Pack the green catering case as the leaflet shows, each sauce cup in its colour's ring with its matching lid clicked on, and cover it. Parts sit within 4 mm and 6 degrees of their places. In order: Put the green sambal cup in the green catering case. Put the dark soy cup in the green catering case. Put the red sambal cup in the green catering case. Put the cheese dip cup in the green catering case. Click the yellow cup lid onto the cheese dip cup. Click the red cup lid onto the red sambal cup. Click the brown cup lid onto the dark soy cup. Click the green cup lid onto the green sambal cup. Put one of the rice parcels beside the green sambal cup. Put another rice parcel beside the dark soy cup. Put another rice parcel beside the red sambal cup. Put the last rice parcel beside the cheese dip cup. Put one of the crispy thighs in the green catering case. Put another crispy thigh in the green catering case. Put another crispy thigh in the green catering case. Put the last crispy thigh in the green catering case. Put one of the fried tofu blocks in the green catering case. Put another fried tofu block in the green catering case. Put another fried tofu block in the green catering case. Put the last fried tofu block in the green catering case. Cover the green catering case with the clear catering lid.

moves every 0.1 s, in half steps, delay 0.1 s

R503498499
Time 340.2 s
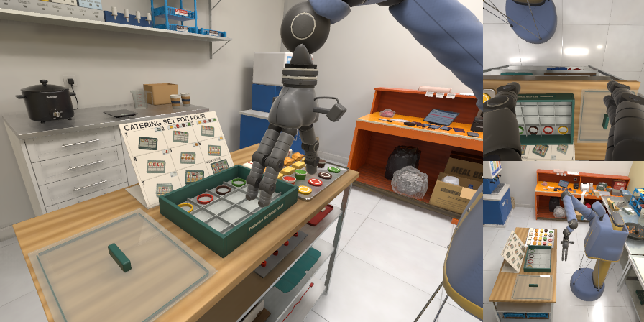C522 R526553358501600500430500429152t500408677i515590678m485590678e599445440

R503496499
R501490498e499494502
R501482498e497486501
R503476499e497478501
R503470499e499472502
R503460499e499466502
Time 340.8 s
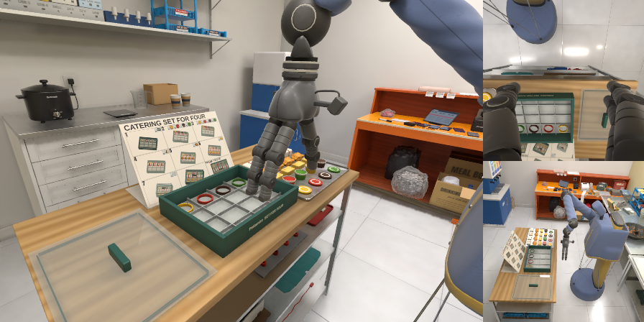C522 R526548358501600500430500429152t500408677i515590678m485590678e599440440

R503454499e499462502
R501448498e502458501
R501452498e502460501
R503458499e499462502
R503458499e499462502
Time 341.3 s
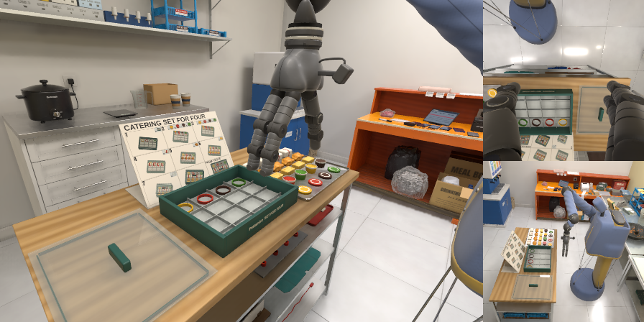C522 R526537358501600500430500429152t500408677i515590678m485590678e600431440

R503460499e497462501
R503460499e497462501
R503458499e499462502
R503458499e499464502
R503460499e497466501
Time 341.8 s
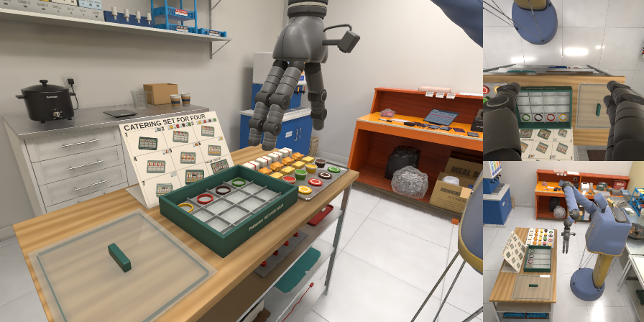C522 R526525358501600500430500429152t500408677i515590678m485590678e600417440

R501458498e499464502
R501458498e499462502
R503460499e497462501
R503458499e497462501
R503458499e499462502
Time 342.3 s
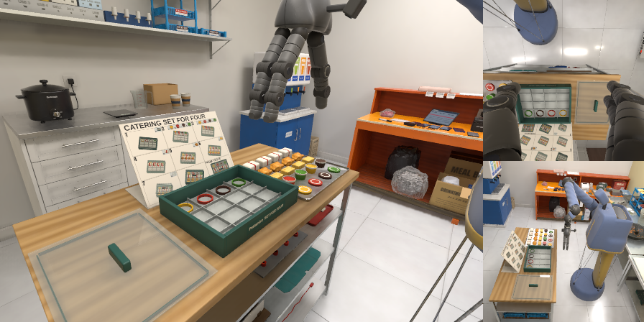C522 R526514358501600500430500429152t500408677i515590678m485590678e599406440

R503460499e499462502
R503460499e497464501
R503458499e499464502
R503462499e497466501
R503460499e497464501
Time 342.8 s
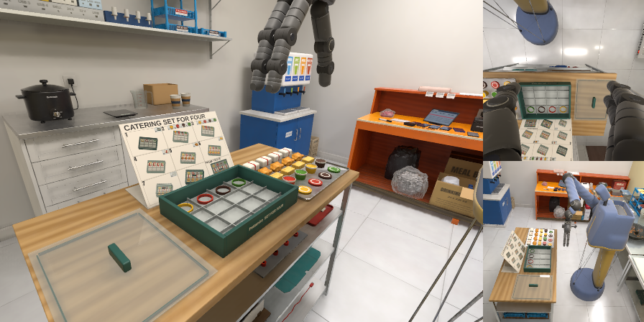C522 R526504358501600500430500429152t500408677i515590678m485590678e600397440

R501456498e499462502
R501458498e499462502
R503462499e497464501
R503460499e497464501
R503460499e499464502
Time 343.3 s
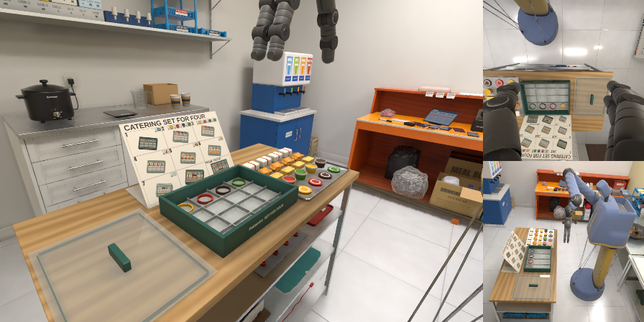C522 R526493358501600500430500429152t500408677i515590678m485590678e600386440

R503462497e499464502
R503460499e497464501
R503458499e497462503
R503456499e499460502
R503456499e499462502
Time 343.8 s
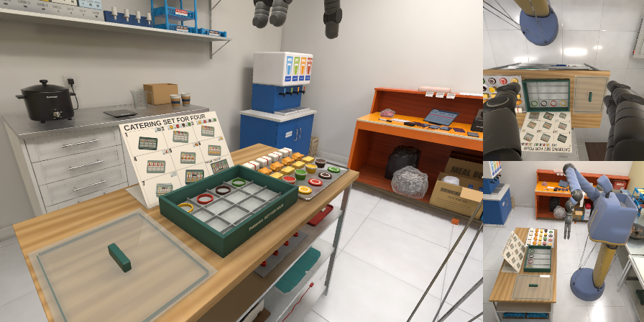C522 R526481358501600500430500429152t500408677i515590678m485590678e600373440

R503462499e497466503
R503468499e495468503
R503476499e495474503
R501484496e497484503
R501490496
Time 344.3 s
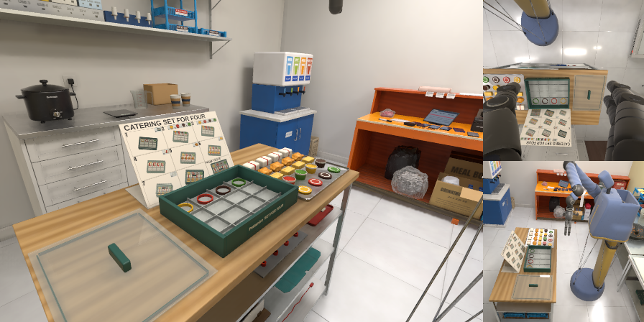C522 R526473359501600500430500429152t500408677i515590678m485590678e599365440

R503494499
hold
hold
hold
B500501500
